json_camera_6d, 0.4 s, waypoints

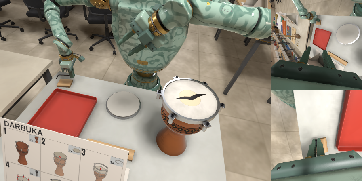R -367 -88 976, -5 69 72, 0 72 -69, 5. L -31 -148 575, -72 34 60, 65 63 43, 40. Base. Camera 732, 5 -69 -72
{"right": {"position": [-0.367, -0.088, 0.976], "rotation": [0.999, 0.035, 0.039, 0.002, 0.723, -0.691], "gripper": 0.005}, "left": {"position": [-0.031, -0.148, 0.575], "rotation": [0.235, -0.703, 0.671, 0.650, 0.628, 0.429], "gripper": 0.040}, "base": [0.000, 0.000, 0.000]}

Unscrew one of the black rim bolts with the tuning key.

{"right": {"position": [-0.363, -0.084, 0.972], "rotation": [0.996, -0.017, 0.091, 0.074, 0.736, -0.672], "gripper": 0.000}, "left": {"position": [-0.031, -0.148, 0.575], "rotation": [0.235, -0.703, 0.671, 0.650, 0.627, 0.429], "gripper": 0.040}, "base": [0.000, 0.000, 0.000]}
